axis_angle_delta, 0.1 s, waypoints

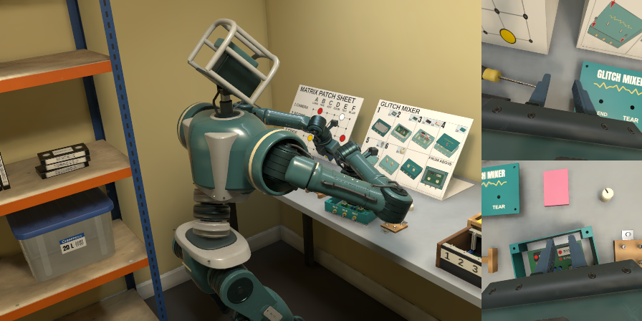R 472 -130 67, 49 9 -87, 18 -98 0, 24. L 605 179 61, 50 10 -86, 1 -99 -11, 40. Base. Camera -654 -1226 828, 47 80 -37, 84 -53 -9

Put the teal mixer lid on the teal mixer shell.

right position: 5.4 2.5 1.6; rotation: 0.50 -0.14 0.86 0.7; gripper: 4.0
left position: 0.0 0.0 0.0
base: 0.0 0.0 0.0
